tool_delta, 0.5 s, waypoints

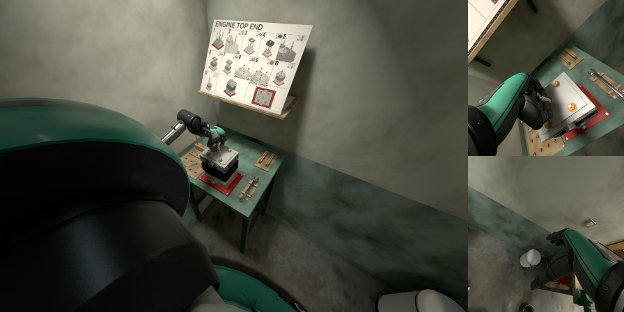R 579 147 -105, 0 100 0, 68 0 73, 96, tips 15 -12 123, 21 106 124, 4 106 125, -13 107 122, -28 104 102. L -70 473 519, -1 100 0, -64 0 -77, 0, tips 18 -35 106, 19 -56 108, 7 -44 64, -10 -41 57, -21 -40 52. Base. Head 43 45. Camera 680, 0 71 71, 100 0 0

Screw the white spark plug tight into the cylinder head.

R500500500t500500500 L502498501501501619499t501496498i501506496m500499498r500498499l500499499 B500500500
